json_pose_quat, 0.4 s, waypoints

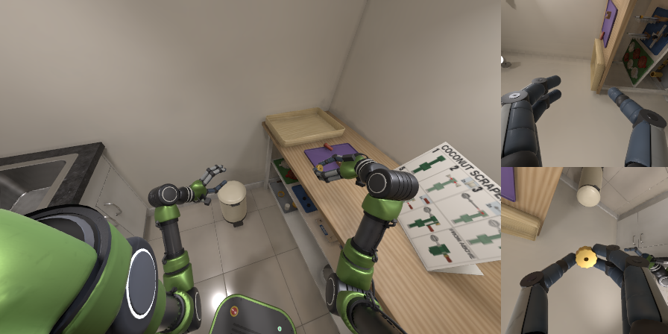R 595 -110 1100, 38 67 -64, -92 32 -21, 21, tips 0 -19 145, 12 20 147, -12 19 146. L 522 264 1014, 84 -54 1, 0 -1 -100, 70, tips 0 44 145, 12 -42 147, -12 -42 147. Base. Head 16 46. Camera 110 21 1550, 67 19 -72, 28 -96 0
{"right": {"position": [0.595, -0.110, 1.100], "rotation": [0.392, -0.559, 0.713, 0.160], "gripper": 0.021, "thumb": [0.000, -0.019, 0.145], "index": [0.012, 0.020, 0.147], "middle": [-0.012, 0.019, 0.146]}, "left": {"position": [0.522, 0.264, 1.014], "rotation": [0.337, -0.339, 0.618, -0.624], "gripper": 0.070, "thumb": [0.000, 0.044, 0.145], "index": [0.012, -0.042, 0.147], "middle": [-0.012, -0.042, 0.147]}, "base": [0.000, 0.000, 0.000], "head": [0.280, 0.802]}

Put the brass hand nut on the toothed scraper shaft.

{"right": {"position": [0.595, -0.109, 1.100], "rotation": [0.391, -0.559, 0.713, 0.160], "gripper": 0.007, "thumb": [0.000, 0.001, 0.137], "index": [0.012, 0.000, 0.139], "middle": [-0.012, 0.001, 0.139]}, "left": {"position": [0.522, 0.265, 1.014], "rotation": [0.338, -0.341, 0.618, -0.622], "gripper": 0.071, "thumb": [0.000, 0.045, 0.145]}, "base": [-0.104, -0.013, -0.102], "head": [0.262, 0.792]}
